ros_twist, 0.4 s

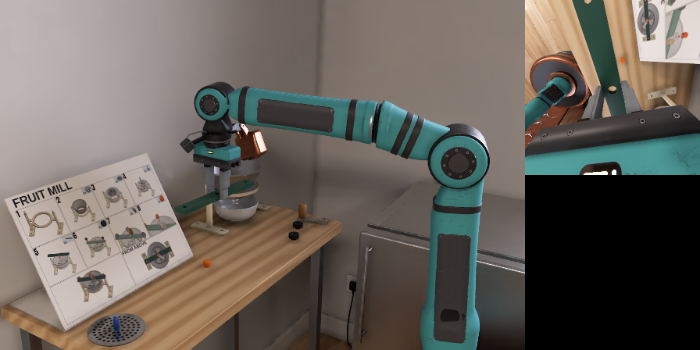R 618 -78 211, 0 1 -100, 89 -46 0, 32. Camera 319 1207 689, 14 -94 -31, -99 -15 1

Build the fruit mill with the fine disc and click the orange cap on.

twist: {linear: {x: 0.017, y: -0.194, z: 0.119}, angular: {x: 0.01, y: 0.02, z: 0.00}}
gripper: {position: 0.000}
